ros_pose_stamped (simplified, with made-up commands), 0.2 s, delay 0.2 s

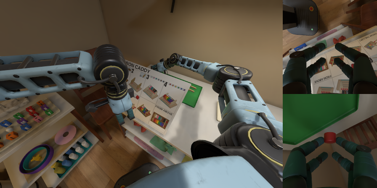R 683 -397 870, 65 31 -69, -11 94 31, 21, tips 19 -18 131, 19 19 131, -19 12 129, -19 -12 129. L 331 -48 984, 7 1 -100, 99 9 7, 19, tips 19 18 131, 19 -17 131, -19 -17 131, -19 17 131. Base. Camera 126 -35 1311, 61 -28 -74, -41 -91 0
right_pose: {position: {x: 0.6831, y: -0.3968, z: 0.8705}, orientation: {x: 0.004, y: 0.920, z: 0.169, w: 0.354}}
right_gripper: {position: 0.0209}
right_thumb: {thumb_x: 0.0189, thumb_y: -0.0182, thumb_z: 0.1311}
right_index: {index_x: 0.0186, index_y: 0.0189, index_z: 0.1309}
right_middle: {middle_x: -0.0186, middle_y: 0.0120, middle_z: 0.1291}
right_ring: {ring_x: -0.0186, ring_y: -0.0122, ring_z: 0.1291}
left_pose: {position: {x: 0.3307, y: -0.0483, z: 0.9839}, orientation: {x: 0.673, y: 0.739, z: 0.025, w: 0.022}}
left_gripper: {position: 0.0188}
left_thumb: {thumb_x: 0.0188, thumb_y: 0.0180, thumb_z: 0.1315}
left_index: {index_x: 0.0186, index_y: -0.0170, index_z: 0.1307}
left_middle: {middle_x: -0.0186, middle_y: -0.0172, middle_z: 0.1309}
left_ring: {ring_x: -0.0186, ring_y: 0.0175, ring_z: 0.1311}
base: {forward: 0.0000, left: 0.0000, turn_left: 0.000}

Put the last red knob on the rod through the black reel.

right_pose: {position: {x: 0.6255, y: -0.3744, z: 0.8912}, orientation: {x: 0.251, y: 0.893, z: 0.316, w: 0.201}}
right_gripper: {position: 0.0179}
right_thumb: {thumb_x: 0.0189, thumb_y: -0.0172, thumb_z: 0.1301}
right_index: {index_x: 0.0186, index_y: 0.0170, index_z: 0.1299}
right_middle: {middle_x: -0.0186, middle_y: 0.0160, middle_z: 0.1301}
right_ring: {ring_x: -0.0186, ring_y: -0.0162, ring_z: 0.1301}
left_pose: {position: {x: 0.3305, y: -0.0483, z: 0.9841}, orientation: {x: 0.673, y: 0.739, z: 0.026, w: 0.022}}
left_gripper: {position: 0.0184}
left_thumb: {thumb_x: 0.0188, thumb_y: 0.0179, thumb_z: 0.1315}
left_index: {index_x: 0.0186, index_y: -0.0171, index_z: 0.1307}
left_middle: {middle_x: -0.0186, middle_y: -0.0173, middle_z: 0.1309}
left_ring: {ring_x: -0.0186, ring_y: 0.0176, ring_z: 0.1311}
base: {forward: 0.0001, left: 0.0000, turn_left: 0.000}
